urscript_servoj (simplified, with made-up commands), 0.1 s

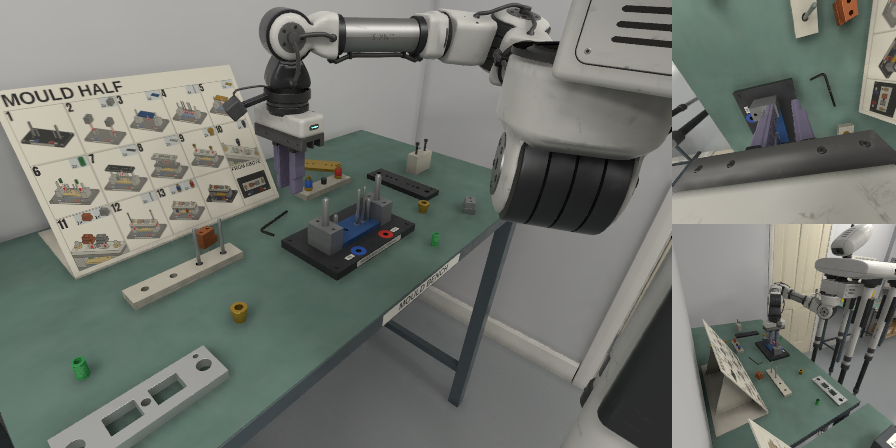R joints 61 101 -82 126 -76 90 -27, 621 21 135, 0 0 -100, 100 5 0, 22. Torso joints 674. Base. Camera 137 403 418, 60 -62 -51, -70 -71 4
servoj([1.0686, 1.7650, -1.4263, 2.1950, -1.3266, 1.5730, -0.4786])
rq_move(203)
set_torso([0.674])
set_base([0.000, 0.000, 0.0000])

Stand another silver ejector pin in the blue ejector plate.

servoj([0.9078, 1.7743, -1.4606, 2.1212, -1.3357, 1.5489, -0.3968])
set_base([0.000, 0.000, 0.0001])
